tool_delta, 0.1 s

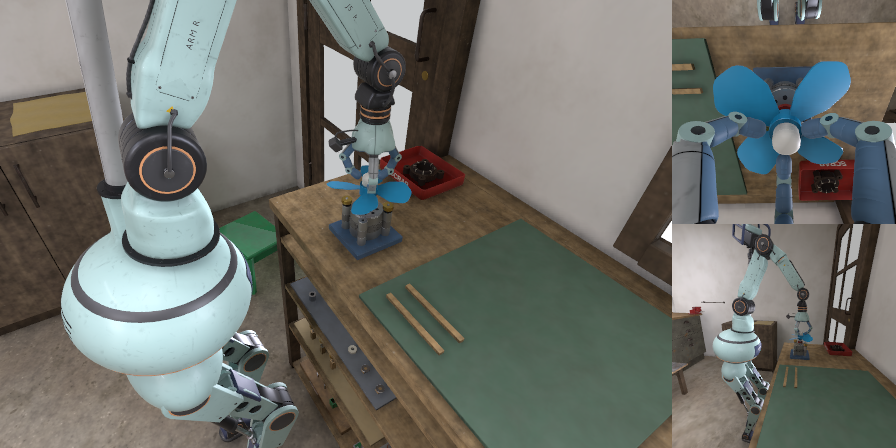R 81 507 765, 0 100 0, 0 0 100, 43, tips 0 -30 132, 25 14 132, -25 14 132. Base. Camera 666, 1 63 77, 100 -1 0

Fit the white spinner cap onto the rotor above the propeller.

R500500474500500500499t500501500i500499500m499501500
